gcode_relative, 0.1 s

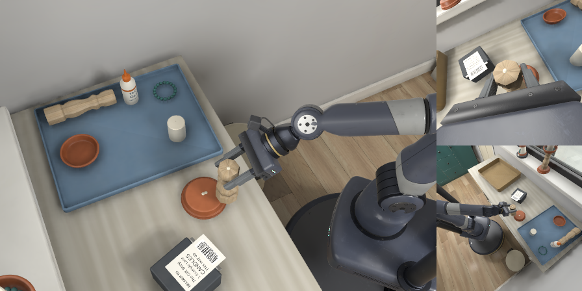R 473 186 155, 63 53 -56, 64 -77 -1, 50. Base. Camera 336 654 1080, 17 -49 -85, -94 -35 2

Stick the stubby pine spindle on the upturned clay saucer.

G91 G1 X8.6 Y1.4 Z-1.2 A0.0 B0.0 C0.0 S40.3
